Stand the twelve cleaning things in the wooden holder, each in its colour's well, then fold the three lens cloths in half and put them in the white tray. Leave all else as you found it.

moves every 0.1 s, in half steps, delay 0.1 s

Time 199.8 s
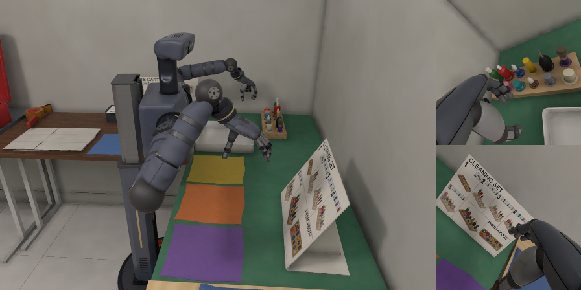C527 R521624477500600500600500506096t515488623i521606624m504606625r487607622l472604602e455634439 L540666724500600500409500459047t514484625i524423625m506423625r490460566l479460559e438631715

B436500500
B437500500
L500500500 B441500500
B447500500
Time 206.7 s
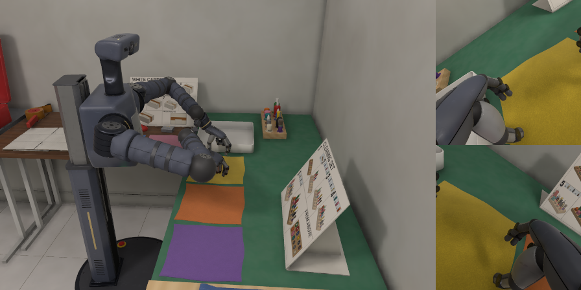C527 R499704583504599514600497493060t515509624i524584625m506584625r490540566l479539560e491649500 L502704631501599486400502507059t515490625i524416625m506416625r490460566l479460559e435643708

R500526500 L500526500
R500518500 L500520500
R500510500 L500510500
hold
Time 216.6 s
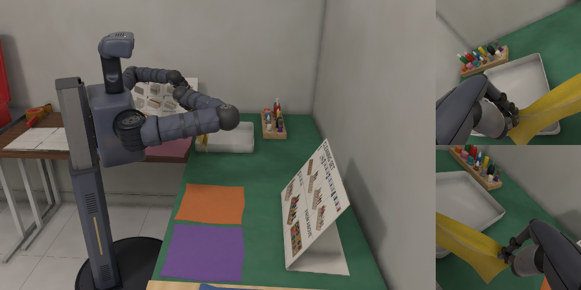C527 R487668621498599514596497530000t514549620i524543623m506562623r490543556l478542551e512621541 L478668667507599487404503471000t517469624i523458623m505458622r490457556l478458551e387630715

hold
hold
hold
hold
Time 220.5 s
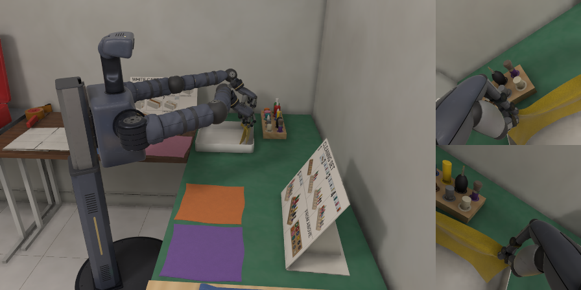C527 R536679659504599514600497493000t514549620i524543623m506562623r490543556l478542551e501629573 L544679705502599486400503506000t516469624i523458623m506458622r490457556l478458551e447635686

hold
hold
hold
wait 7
R493504500 L494504502500502500500
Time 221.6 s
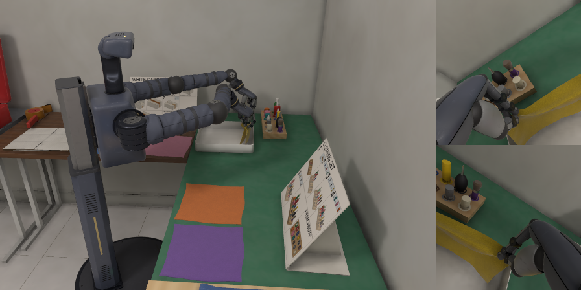C527 R536680659504599514600497493000t514549620i524543623m506562623r490543556l478542551e501629573 L544679705502599486400503506000t516469624i523458623m506458622r490457556l478458551e446636687

R487510502500498500500 L487510502
R479516502 L478514503499500498500
R473518503499500498500 L473518503e457514540
R466518503501500497500 L466518503499500498500e454510543
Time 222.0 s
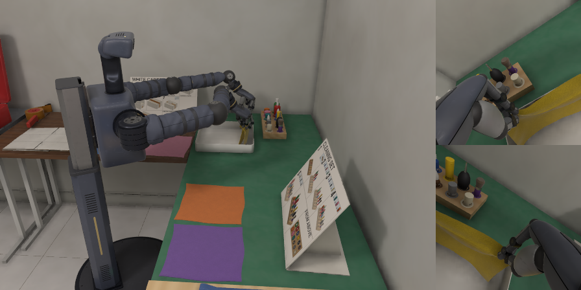C527 R533682659504599514600497494000t514549620i524543623m506562623r490543556l478542551e501629573 L541682706502599486400503507000t516469624i523458623m506458622r490457556l478458551e442638691

R463518503501500497500e499514503 L463516503
R464516500499500496500 L461514502498500497500
R461514502 L461514502499502496500
R461514502499500496500e496530505 L462512504499500496500
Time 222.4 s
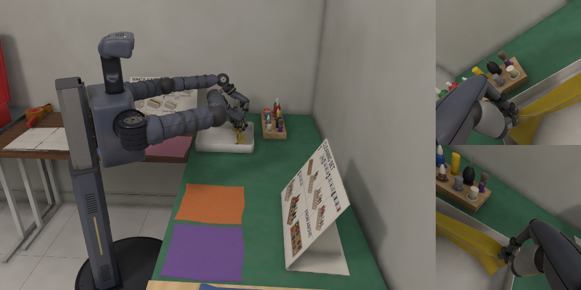C527 R525686660507599514600494494000t514549620i524543623m506562623r490543556l478542551e501632574 L534685706504599485400505507000t516469624i523458623m506458622r490457556l478458551e432641700

R462516504499500496500 L463516503499500496500
R465520502499500496500 L465520502499500496500e455512523
R468520502499500496500 L465520502498500494500e457506522
R465524502499500496500 L465524502498500494500
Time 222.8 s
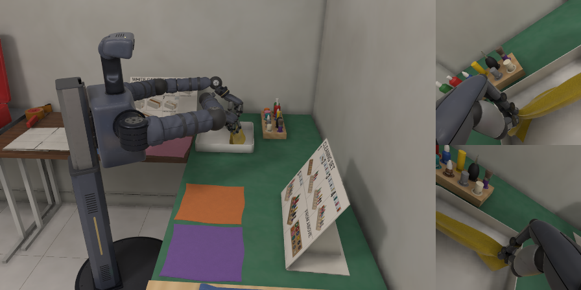C527 R518689660510599513599491494000t514549620i524543623m506562623r490543556l478542551e499636575 L526689707508599486401509507000t516469624i523458623m506458622r490457556l478458551e421644706

R466528503498500494500 L466526503499500496500
R469528501498500494500 L471526503499500496500
R471528503499500496500e490534507 L472528502498500494500
R472530502501500494500e488546508 L472528502498500494500
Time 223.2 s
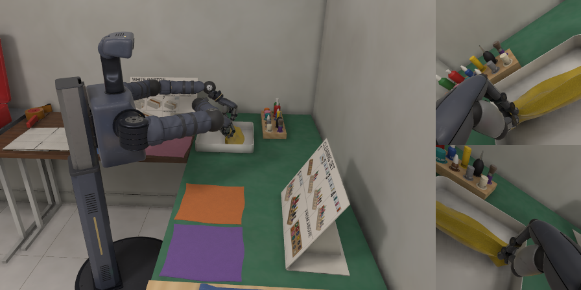C527 R511695661514598513599487494000t514549620i524543623m506562623r490543556l478542551e497639578 L519695707512598485401513507000t516469624i523458623m506458622r490457556l478458551e412646709

R472532502500500493500e487538509 L472530502499502496500
R474530501 L472530502499502496500
R472530502499500496500 L473528503498500494500t502473490
R477526501498500494500 L475526502498500494500
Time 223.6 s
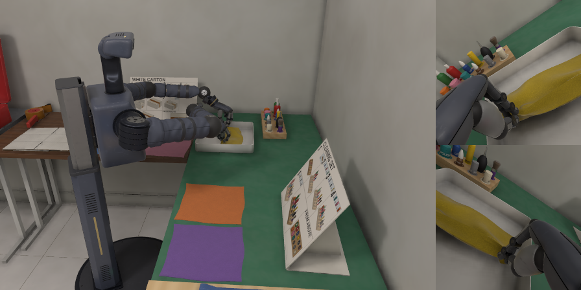C527 R506701661517598513598483494000t514549620i524543623m506562623r490543556l478542551e495647579 L514700708515598484402516508000t516469624i523458623m506458622r490457556l478458551e405649711

R479522502499500496500 L479522502499500496500
R484516501501500497500 L486516500501500497500
R488512501501500497500e492520503 L488512501501500497500
R494508499e494518502
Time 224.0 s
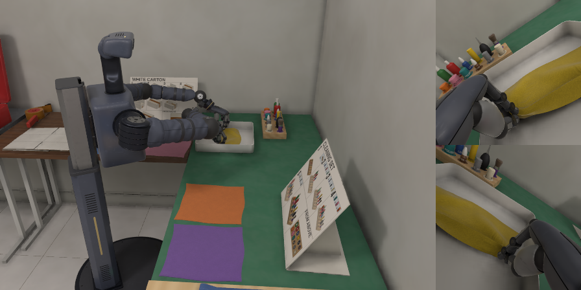C527 R501706661521597513598480494000t514549620i524543623m506562623r490543556l478542551e492649582 L509705708519597484402520507000t516469624i523457623m506458622r490457556l478458551e399652711

hold
hold
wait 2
R497500499t504514493i495492496 L497502499t502475491i497507497m499507496
R496498501t503502499i498501500m500499500r500499502l501499502 L496502501t500485495i500497501m500496500r500501502l501501502
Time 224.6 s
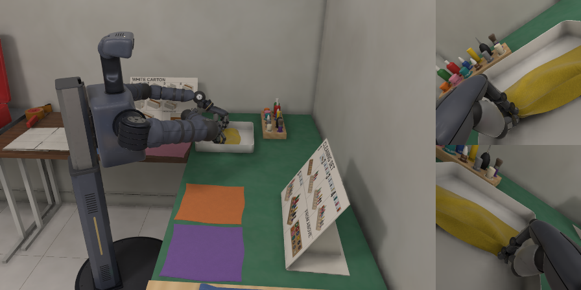C527 R501707661521597513598479494000t514549620i524543623m506562623r490543556l478542551e492652582 L509705708519597484402521507000t516469624i523457623m506458622r490457556l478458551e398652711

R493498500t502483503i501517502m501507501r500498507l501497504 L494500502t499501499i501480503m501483502r500501504l501503504
R493498500t501473504i501525502m501511502r500498506l501498507 L494498502t498511500i500472502m501471503r500501506l501502507
R493498500t502473504i501523502m501511502 L493498500t498516502i499475501m500475502r500501504
R493498500t501485502i500517500m500506501r500500502l500500503 L493498500t499511502i499486500m500484501l500501504
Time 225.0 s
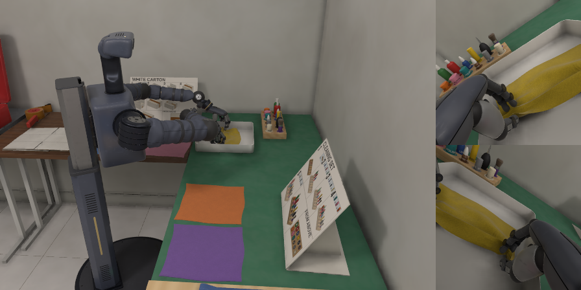C527 R499707661521597513598479494011t515536623i525556625m506568624r490540561l479539555e492651582 L508706708519597484402521507013t516469623i524441626m506442625r490459560l479460555e397652712

R493498500i499508499m500501500r500500502l500500502 L493498500m500495500r500500502l500500502
R494500502t500499500i499506499r500500502 L494498499r500500502l500500501
R494500502i499504500r500500502 L494498499r500500502
R494498499r500500502 L493498500r500500502
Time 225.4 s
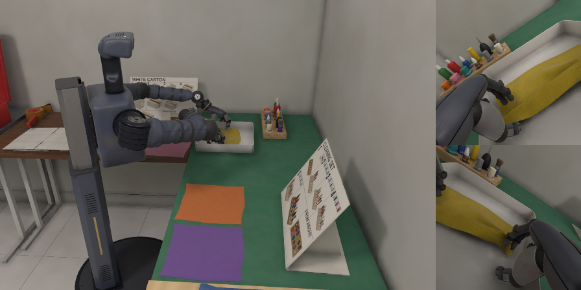C527 R498706662521597513598479494038t515521624i524573625m507574625r490540564l478539559e491651582 L506705708519597484402521508038t515480625i524427626m506427625r490459564l479461559e396651712

R494494499 L493496500
R494490499 L493492500
R494484502 L496484501
R496478501m499499500 L497476499
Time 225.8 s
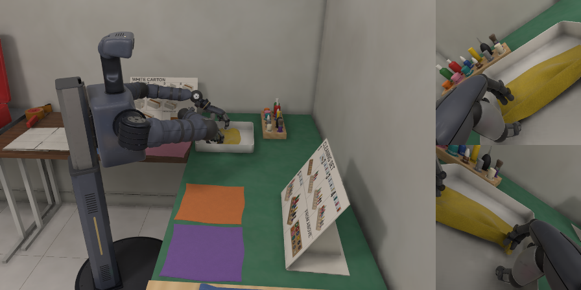C527 R497705662521597513598479494038t515521624i523574625m507574625r490540566l478539559e491651583 L505704708519597484402521507038t515480625i524427626m506427625r490459566l479461559e394651712

R496470501 L497468499
R494462499m500499500 L496460501
R493452500i500499500 L493452500
R493448500m501500500 L490448499
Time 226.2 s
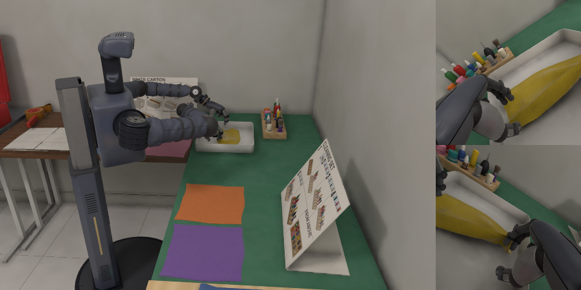C527 R495698662521597513598479494038t515521624i523575625m506573625r490540566l478539559e491648583 L504697708519597484402521507038t515480625i524427626m506427625r490459566l479461559e393648713

R493450500i500498500e502480503 L491450501
R493454500i500499500 L493454500e493478504
R494464499 L494462499e495480503
R496472501e499478506 L497474499
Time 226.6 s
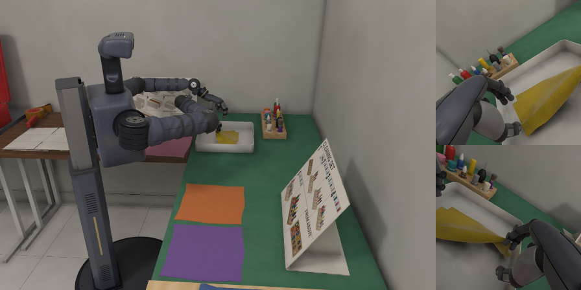C527 R494688662521597513598479494037t515521624i524573625m507573625r490540566l478539559e492643584 L502686709520597484402521507038t515480625i524427626m506427625r490459566l479461559e390644714

Re501480502 L497488499
R500496500 L500494500
hold
Ri500499500
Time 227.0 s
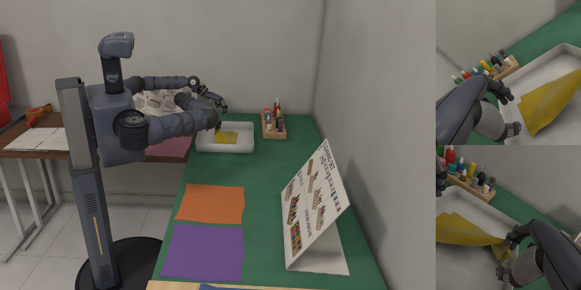C527 R494685662521597513598479494037t515521624i524573625m507573625r490540566l478539559e492639584 L502684709519597484402521507038t515480625i524427626m506427625r490459566l479461559e390643714

hold
hold
L496510498501498502500
L494520494501498504500
L490528492503498508500
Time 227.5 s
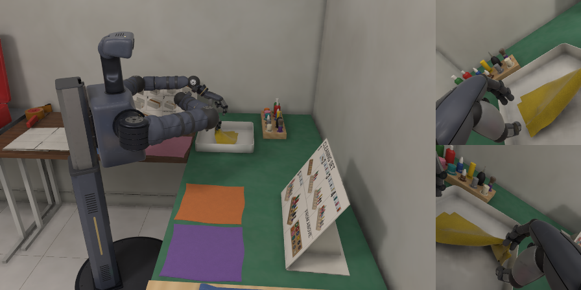C527 R494685662521597513598479494037t515521624i524573625m507573625r490540566l478539559e492639584 L502684709519597484402521507038t515480625i524427626m506427625r490459566l479461559e390643714

L489532491504498509500
L489536491504496509500
L488538489502496511500
Ri500500501 L488538489502498511500
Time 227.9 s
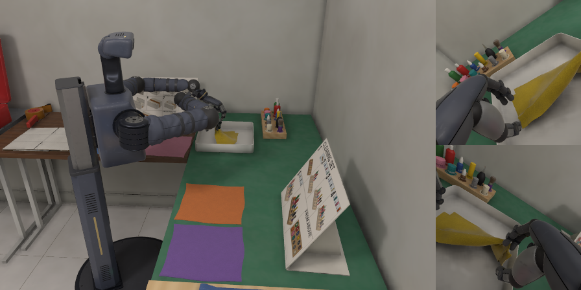C527 R494685662521597513598479494037t515521624i524573625m507573625r490540566l478539559e492639584 L499691707513598487401514505038t515480625i523427626m506427625r490459566l479461559e390644714

L489538491504498509500
L490540492503498508500
Ri500500499 L491538494502498506500
L495538496e504502499
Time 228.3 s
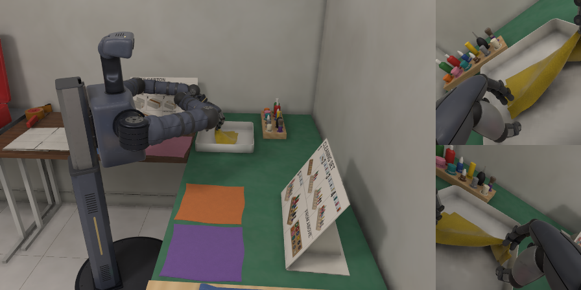C527 R494685662521597513598479494037t515521624i524573626m507573625r490540566l478539559e492639584 L496700705507599489400507504038t515480625i524427626m506427625r490459566l479461559e390645714

L498536497e502504499
L499528498
L499520498
L500510500
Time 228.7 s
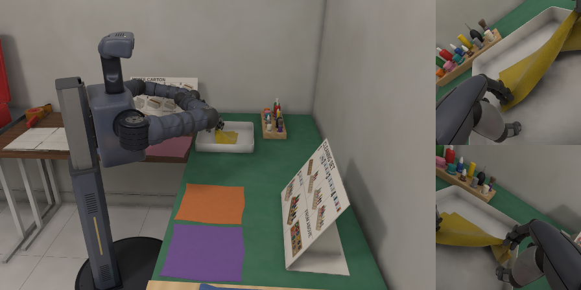C527 R494685662521597513598479494037t515521624i524573625m507573625r490540566l478539559e492639584 L496707704505599489400505503038t515480625i524427626m506427625r490459566l479461559e391647713

hold
Lt500499499
hold
hold
Ri500500501m499501500 Lt500498500
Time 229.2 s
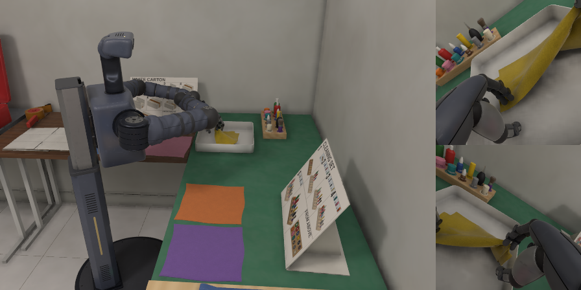C527 R494685662521597513598479494037t515521624i524573625m507573625r490540566l478539559e492639584 L496708704505599489400506503039t515480624i523427626m507427625r490459566l479461559e391647713

L500504500t500495500i500506500m500505500
L503504501
L507504500i500506500m500505500
Ri500500499m501499500 L507504500t500495500i500506500m500506500
L507504500i500506500m500505500
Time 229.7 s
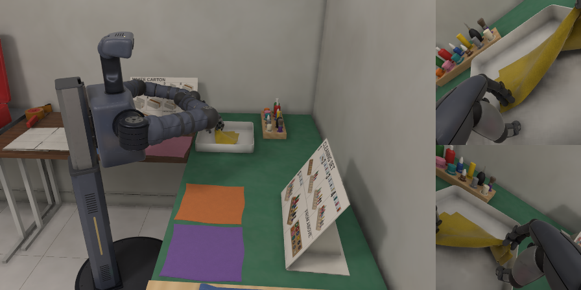C527 R493685662521597513598479494038t515521624i524573626m506574625r490540566l478539559e492639584 L496708704505599489400506503032t515479624i524433626m507430625r490459566l479461559e392647713

Lt500495500i500506500m500505500
L504504499t500495500i500507500m500506500
L506504498t500494500i500506500m500506500
L506504498t500494500i500507500m500506500
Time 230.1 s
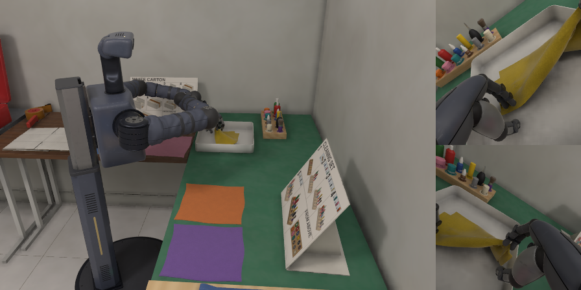C527 R494685662521597513598479494037t515521624i524573625m507573625r490540566l478539559e492639584 L498708704505599489400506503022t515475625i524440626m507436626r490459566l479461559e393648713

L504504499t500494500i500507500m500506500
L504504499t500494500i500507499m500505500
L504506499t500494500i500508498m500506500
Ri500500501 L504506499t500494500m500506500
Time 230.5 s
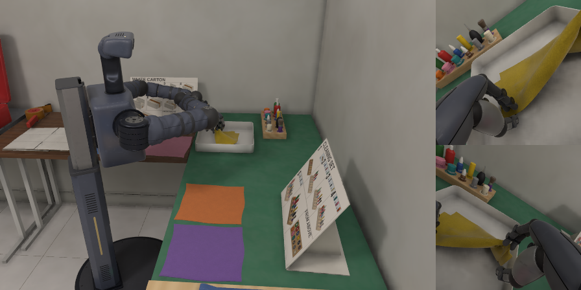C527 R494685662521597513598479494037t515521624i524573625m507573625r490540566l478539559e492639584 L499708704506599489400506503007t515468625i524448626m507442625r490459566l479461559e394648713

L503504498t500494500m500505500
L502506499t500493500m500499500
L502506499t500491499
Lm499502500
